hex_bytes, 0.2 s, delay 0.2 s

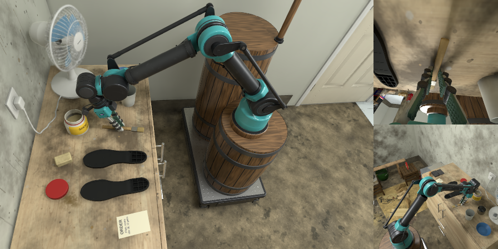R -183 924 663, 38 92 0, 0 0 100, 15. Camera 947, 10 79 60, 99 -13 0

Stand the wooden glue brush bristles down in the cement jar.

7AC7FA6908179047E8FF5
